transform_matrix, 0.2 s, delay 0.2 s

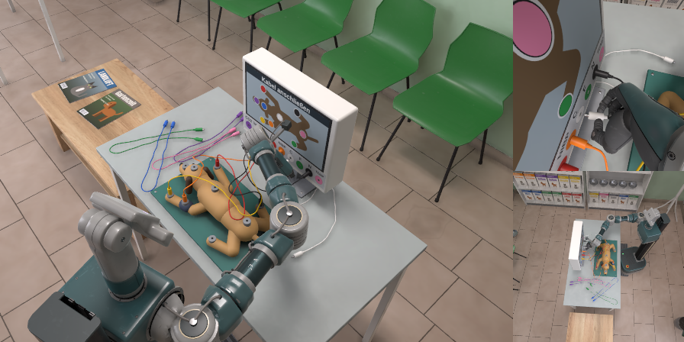R 732 -28 109, 64 23 -74, -25 -84 -48, 2, tips 15 34 106, 19 57 107, 6 45 63, -10 43 56, -22 42 51. Base. Camera -203 -468 1209, 58 34 -74, 51 -86 0
matrix: 0.728 -0.255 0.636 0.732 -0.494 -0.839 0.229 -0.028 0.475 -0.481 -0.737 0.109; gripper: 0.002; thumb: 0.015 0.034 0.106; index: 0.019 0.057 0.107; middle: 0.006 0.045 0.063; ring: -0.010 0.043 0.056; little: -0.022 0.042 0.051
base: 0.000 0.000 0.000

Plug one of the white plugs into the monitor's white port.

matrix: 0.738 -0.255 0.625 0.740 -0.488 -0.841 0.233 -0.031 0.466 -0.477 -0.745 0.110; gripper: 0.000; thumb: 0.016 0.040 0.103; index: 0.020 0.049 0.104; middle: 0.006 0.045 0.062; little: -0.021 0.041 0.052
